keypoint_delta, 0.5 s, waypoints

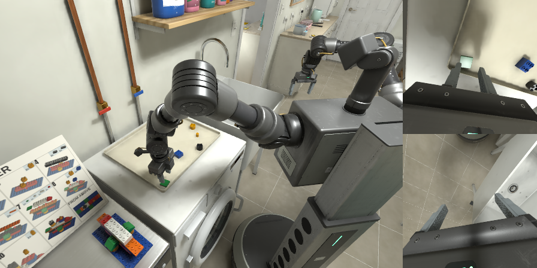R 609 591 1139, 0 100 0, -99 0 -15, 110. L -125 683 561, 4 99 11, 39 -11 92, 40. Base. Camera 733, 2 63 77, 100 -3 0

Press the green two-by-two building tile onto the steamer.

R500501501500500500500500499 L501500510490508476490494475 B500500500
